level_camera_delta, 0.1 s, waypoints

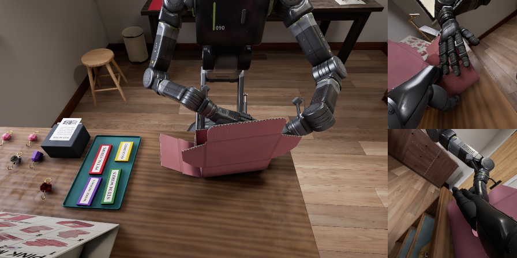R 136 650 568, 31 94 -12, 92 -33 -22, 29, tips 55 104 75, 27 143 97, 4 152 103, -18 148 94, -39 121 88. L 218 652 488, -21 98 -1, 98 21 4, 22, tips 15 -29 124, 21 -67 125, 4 -64 124, -12 -65 121, -28 -67 109. Base. Camera 1454, -3 74 67, 100 4 0

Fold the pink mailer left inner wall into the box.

R490529504510502512486t501500500i499493508m501486513r501469525l499502497 L499497499500497500506t500504500i500500500m500497501r500496500l500497500
